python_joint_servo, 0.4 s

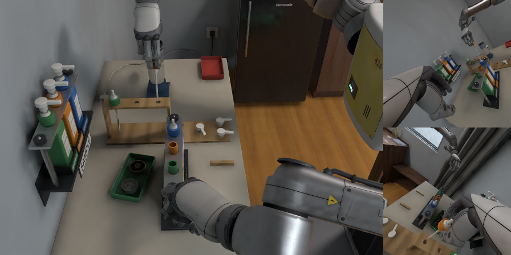R joints 97 57 -73 88 129 -67 -39, 667 -110 1082, 0 2 -100, 4 100 2, 25, tips 15 31 134, 26 72 135, 6 72 135, -11 45 62. L joints 82 106 -79 114 143 -30 -42, 587 393 1064, 30 -30 -91, -64 64 -42, 30, tips 15 -28 134, 26 -73 135, 7 -74 135, -11 -43 71. Torso joints 637. Base. Camera 575 807 1638, 0 -75 -66, -100 2 -2
right.servo_j([1.690, 0.994, -1.280, 1.533, 2.244, -1.162, -0.676])
right.gripper.move(0.025)
right.move_thumb(0.015, 0.031, 0.134)
right.move_index(0.026, 0.072, 0.135)
right.move_middle(0.006, 0.072, 0.135)
right.move_ring(-0.011, 0.045, 0.062)
left.servo_j([1.436, 1.845, -1.373, 1.986, 2.497, -0.531, -0.734])
left.gripper.move(0.030)
left.move_thumb(0.015, -0.028, 0.134)
left.move_index(0.026, -0.073, 0.135)
left.move_middle(0.007, -0.074, 0.135)
left.move_ring(-0.011, -0.043, 0.071)
torso.move(0.637)
base.move(0.000, 0.000, 0.000)

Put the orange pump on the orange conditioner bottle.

right.servo_j([1.747, 0.821, -1.208, 1.366, 2.325, -1.355, -0.858])
right.gripper.move(0.011)
right.move_thumb(0.016, 0.051, 0.128)
right.move_index(0.025, 0.063, 0.133)
right.move_middle(0.006, 0.062, 0.132)
right.move_ring(-0.011, 0.047, 0.060)
left.servo_j([1.436, 1.845, -1.373, 1.987, 2.498, -0.530, -0.735])
left.move_thumb(0.014, -0.027, 0.134)
base.move(0.000, 0.000, -0.001)
